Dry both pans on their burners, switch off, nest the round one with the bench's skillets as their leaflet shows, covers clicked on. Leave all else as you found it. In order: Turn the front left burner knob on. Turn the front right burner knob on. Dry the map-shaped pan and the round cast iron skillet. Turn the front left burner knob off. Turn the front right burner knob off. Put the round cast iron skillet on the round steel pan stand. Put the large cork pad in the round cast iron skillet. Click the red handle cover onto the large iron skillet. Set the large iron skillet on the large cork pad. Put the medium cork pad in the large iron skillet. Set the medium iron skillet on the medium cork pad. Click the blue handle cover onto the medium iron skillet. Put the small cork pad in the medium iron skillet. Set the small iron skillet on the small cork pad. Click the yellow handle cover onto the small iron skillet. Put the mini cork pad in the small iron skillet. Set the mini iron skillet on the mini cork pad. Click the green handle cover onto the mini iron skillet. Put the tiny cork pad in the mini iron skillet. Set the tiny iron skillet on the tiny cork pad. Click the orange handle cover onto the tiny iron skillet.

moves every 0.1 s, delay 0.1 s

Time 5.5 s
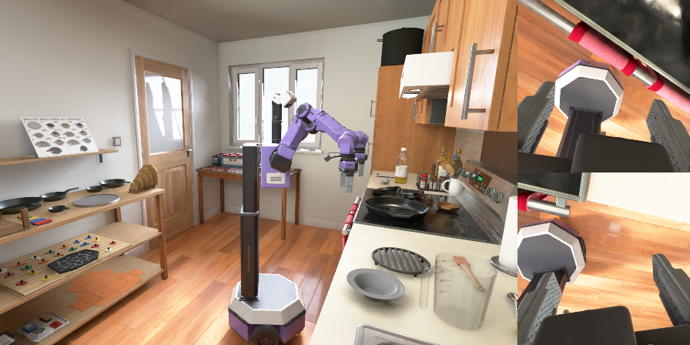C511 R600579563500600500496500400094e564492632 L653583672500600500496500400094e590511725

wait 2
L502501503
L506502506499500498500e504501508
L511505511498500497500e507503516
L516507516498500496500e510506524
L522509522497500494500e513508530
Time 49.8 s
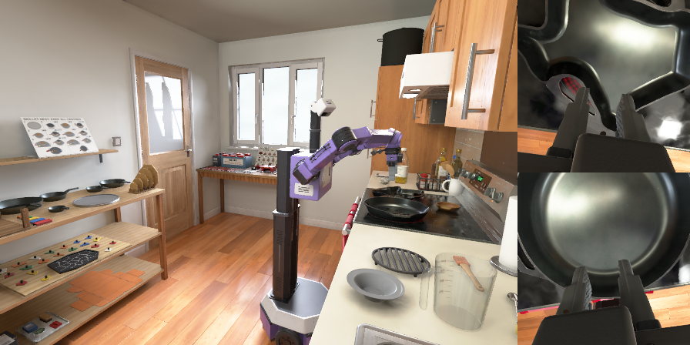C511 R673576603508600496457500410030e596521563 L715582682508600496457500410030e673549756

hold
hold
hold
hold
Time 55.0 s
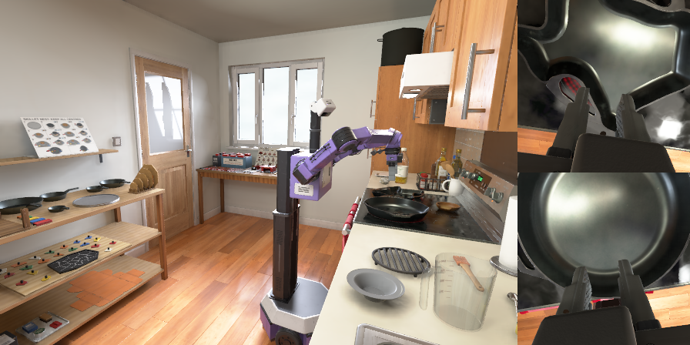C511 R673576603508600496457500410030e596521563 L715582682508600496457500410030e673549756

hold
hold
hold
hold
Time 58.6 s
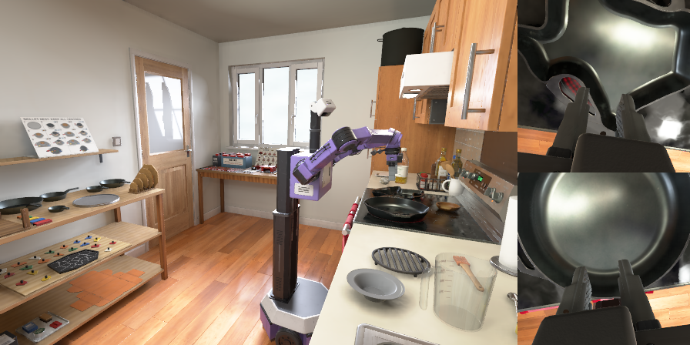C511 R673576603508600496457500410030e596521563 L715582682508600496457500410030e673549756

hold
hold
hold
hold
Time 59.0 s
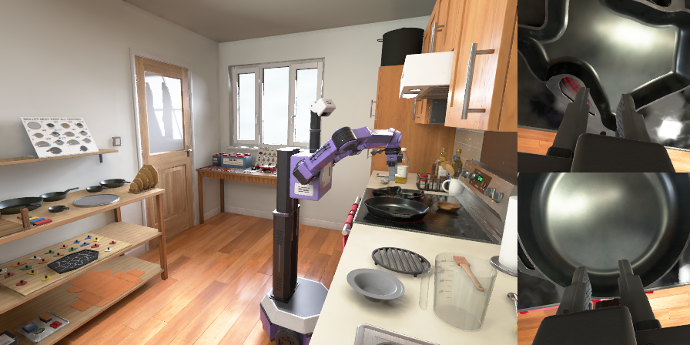C511 R673576603508600496457500410030e596521563 L715582682508600496457500410030e673549756

hold
hold
hold
hold
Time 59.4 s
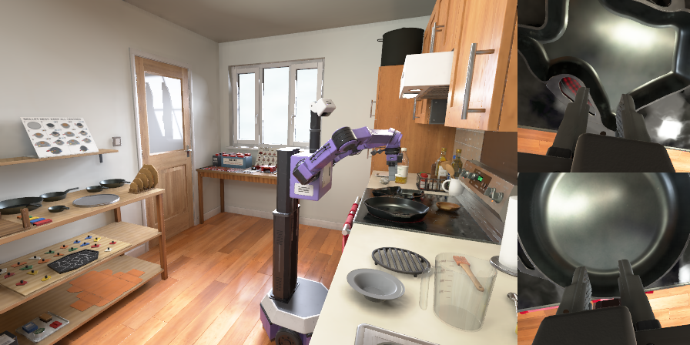C511 R673576603508600496457500410030e596521563 L715582682508600496457500410030e673549756

hold
hold
hold
hold
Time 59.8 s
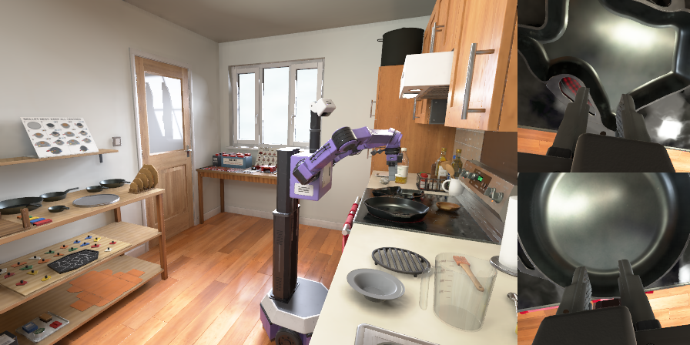C511 R673576603508600496457500410030e596521563 L715582682508600496457500410030e673549756

hold
hold
hold
hold
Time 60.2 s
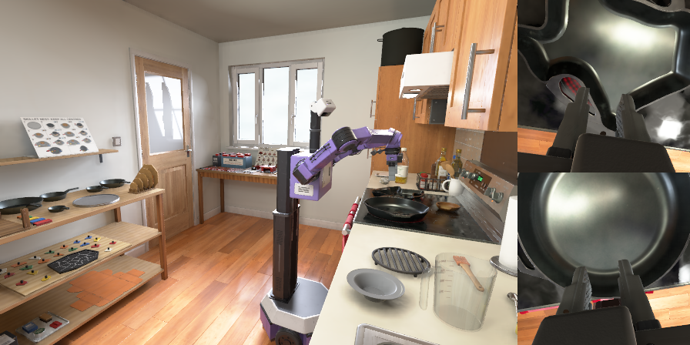C511 R673576603508600496457500410030e596521563 L715582682508600496457500410030e673549756

hold
hold
hold
hold
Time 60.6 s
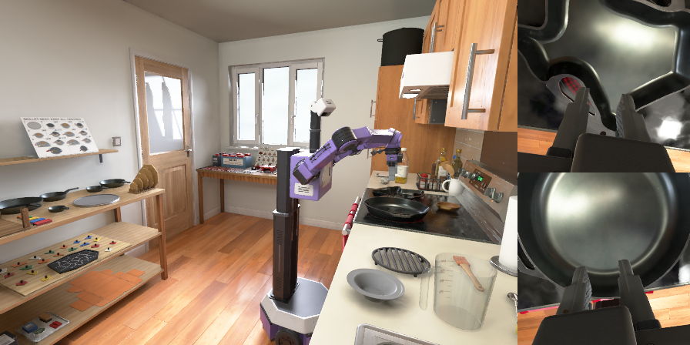C511 R673576603508600496457500410030e596521563 L715582682508600496457500410030e673549756

hold
hold
hold
hold
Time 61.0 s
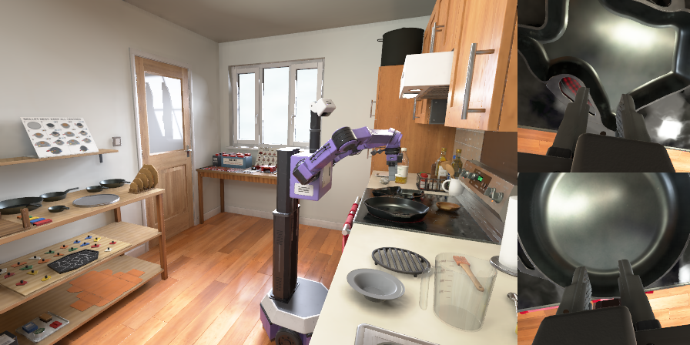C511 R673576603508600496457500410030e596521563 L715582682508600496457500410030e673549756

hold
hold
hold
hold
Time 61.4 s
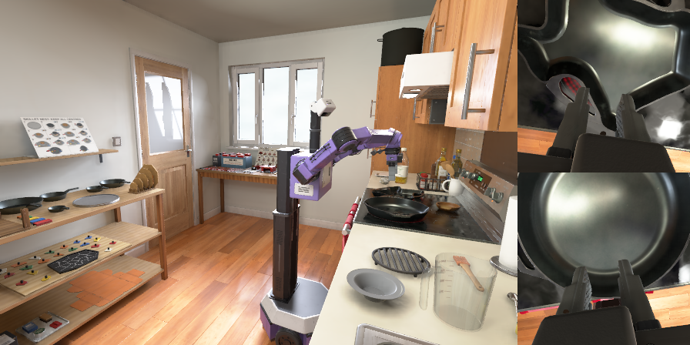C511 R673576603508600496457500410030e596521563 L715582682508600496457500410030e673549756

hold
hold
hold
hold
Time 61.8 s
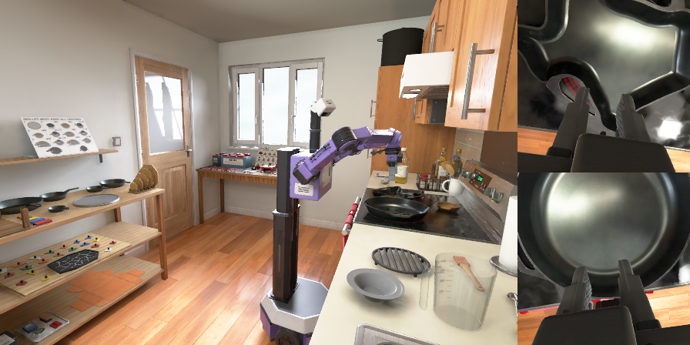C511 R673576603508600496457500410030e596521563 L715582682508600496457500410030e673549756

hold
hold
hold
hold
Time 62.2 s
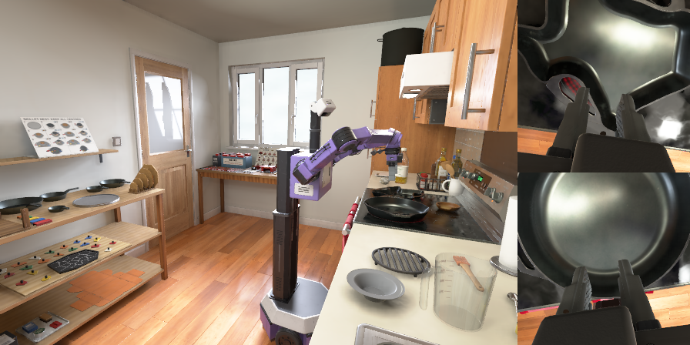C511 R673576603508600496457500410030e596521563 L715582682508600496457500410030e673549756

hold
hold
hold
hold
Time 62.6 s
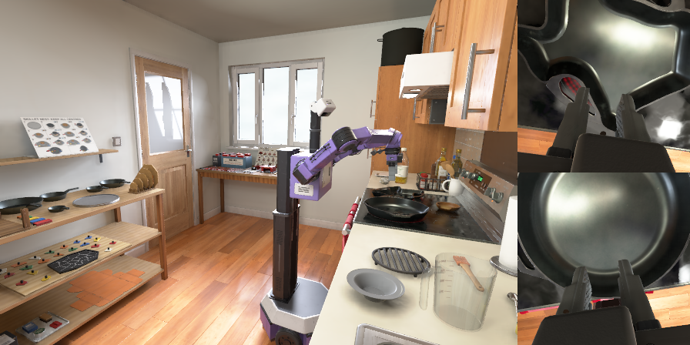C511 R673576603508600496457500410030e596521563 L715582682508600496457500410030e673549756

hold
hold
hold
hold
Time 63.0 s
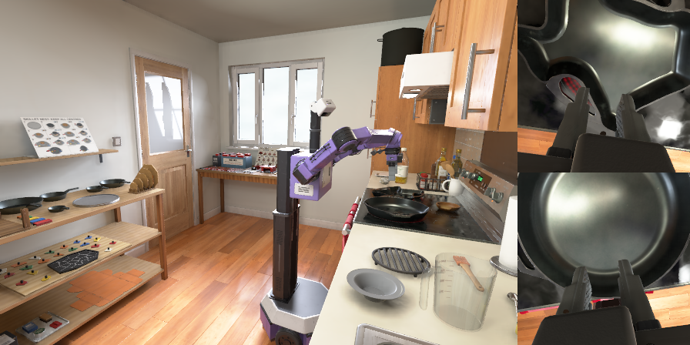C511 R673576603508600496457500410030e596521563 L715582682508600496457500410030e673549756

hold
hold
hold
hold
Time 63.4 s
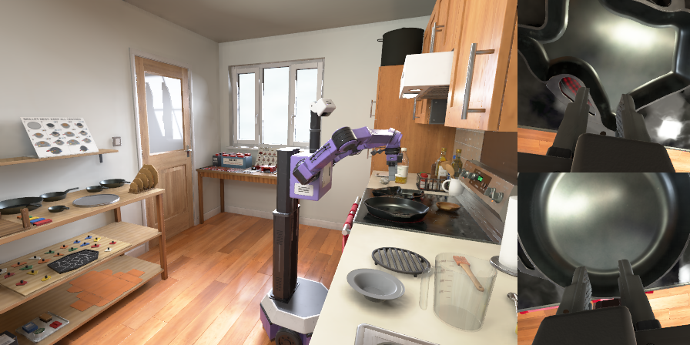C511 R673576603508600496457500410030e596521563 L715582682508600496457500410030e673549756

hold
hold
hold
hold
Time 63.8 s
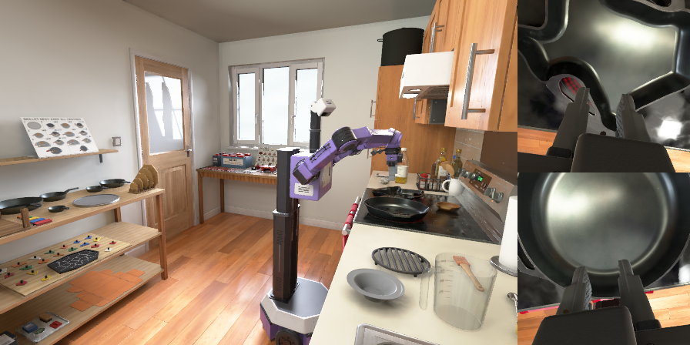C511 R673576603508600496457500410030e596521563 L715582682508600496457500410030e673549756

hold
hold
hold
hold
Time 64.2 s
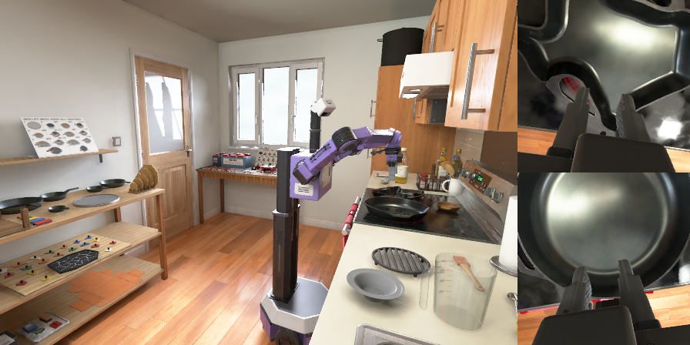C511 R673576603508600496457500410030e596521563 L715582682508600496457500410030e673549756

hold
hold
hold
hold
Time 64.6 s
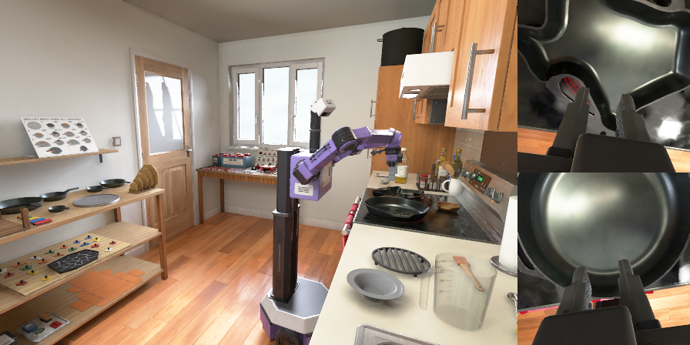C511 R673576603508600496457500410030e596521563 L715582682508600496457500410030e673549756

hold
hold
hold
hold
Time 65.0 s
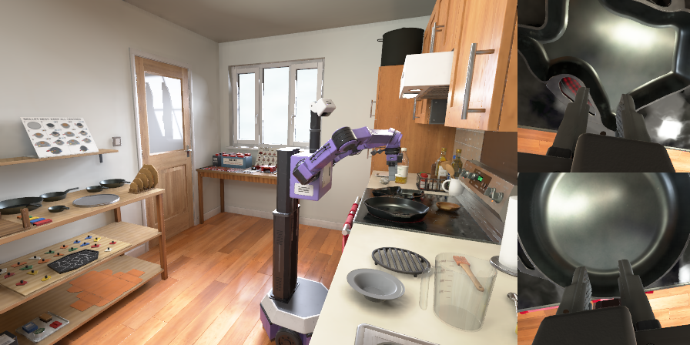C511 R673576603508600496457500410030e596521563 L715582682508600496457500410030e673549756

hold
hold
hold
hold
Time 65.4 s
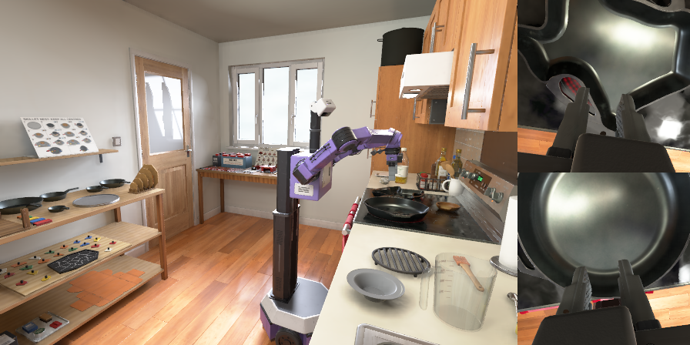C511 R673576603508600496457500410030e596521563 L715582682508600496457500410030e673549756

hold
hold
hold
hold
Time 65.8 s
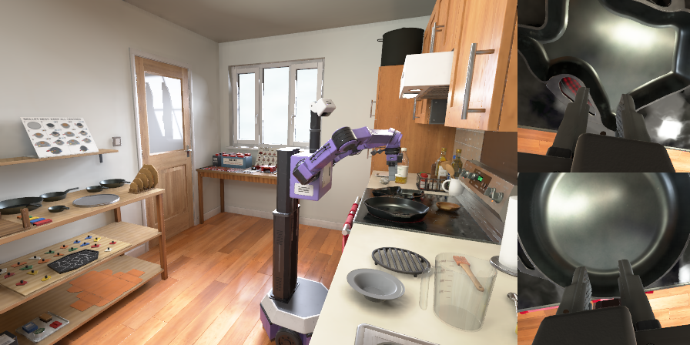C511 R673576603508600496457500410030e596521563 L715582682508600496457500410030e673549756

hold
hold
hold
hold
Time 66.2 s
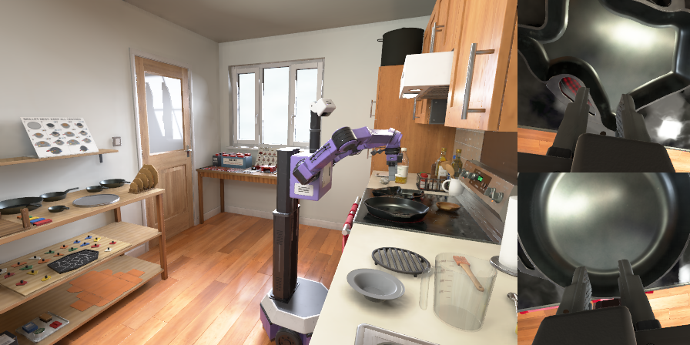C511 R673576603508600496457500410030e596521563 L715582682508600496457500410030e673549756

hold
hold
hold
hold
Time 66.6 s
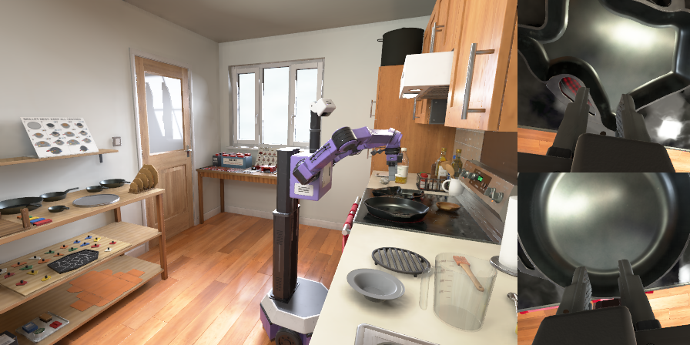C511 R673576603508600496457500410030e596521563 L715582682508600496457500410030e673549756

hold
hold
hold
hold
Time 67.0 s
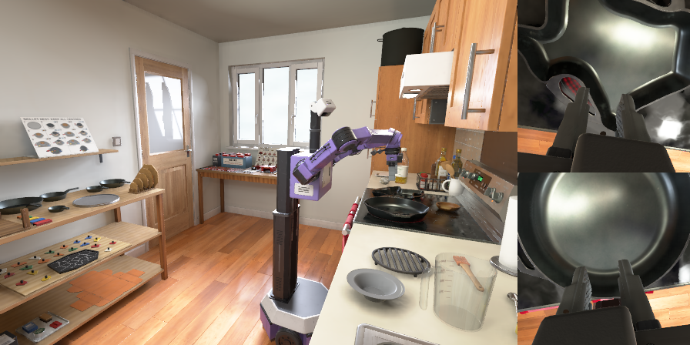C511 R673576603508600496457500410030e596521563 L715582682508600496457500410030e673549756

hold
hold
hold
hold
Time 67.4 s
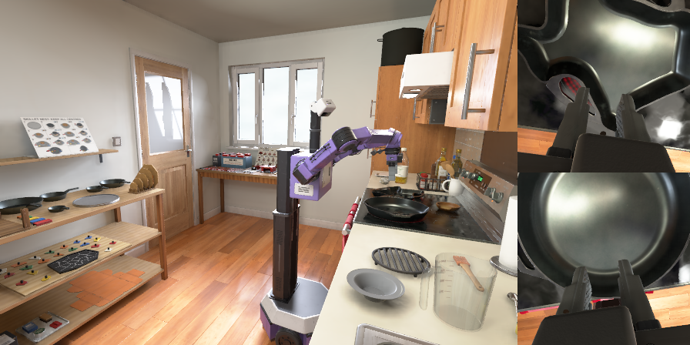C511 R673576603508600496457500410030e596521563 L715582682508600496457500410030e673549756

hold
hold
hold
hold
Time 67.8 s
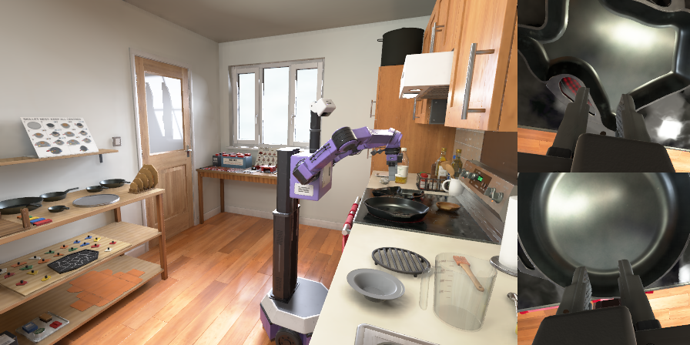C511 R673576603508600496457500410030e596521563 L715582682508600496457500410030e673549756

hold
hold
hold
hold
